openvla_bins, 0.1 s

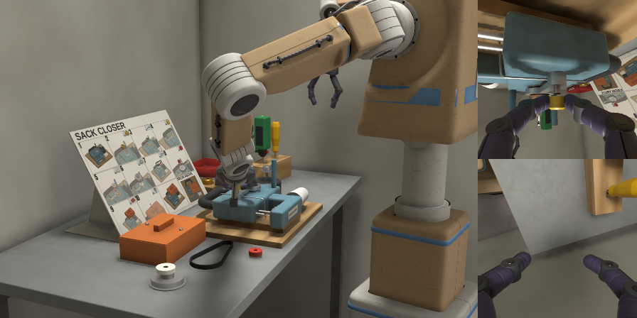R 280 -188 1951, -3 96 27, -72 -21 66, 58, tips 0 -38 146, 0 37 147. L -4 69 1495, 3 32 95, -100 0 3, 10, tips 0 13 145, 0 -13 146. Base. Camera 512, 0 -97 -23

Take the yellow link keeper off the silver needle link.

128 128 128 128 128 128 118 128 128 128 128 128 128 132 127 124 128 128 128 0 128 131 129 128 124 130 128 128 128
